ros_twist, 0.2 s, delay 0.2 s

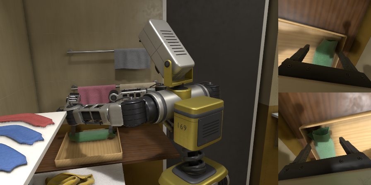R 535 104 87, 19 10 -98, -91 39 -14, 94. L 622 301 88, 18 6 -98, 91 -39 14, 97. Base. Camera -545 582 571, 82 -53 -23, -55 -83 -3

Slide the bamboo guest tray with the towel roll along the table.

right_twist: {linear: {x: -0.037, y: -0.006, z: 0.001}, angular: {x: 0.03, y: 0.14, z: -0.55}}
right_gripper: {position: 0.087}
left_twist: {linear: {x: 0.000, y: 0.000, z: 0.000}, angular: {x: 0.00, y: 0.00, z: 0.00}}
left_gripper: {position: 0.097}
cmd_vel: {linear: {x: 0.000, y: 0.000}, angular: {z: 0.00}}
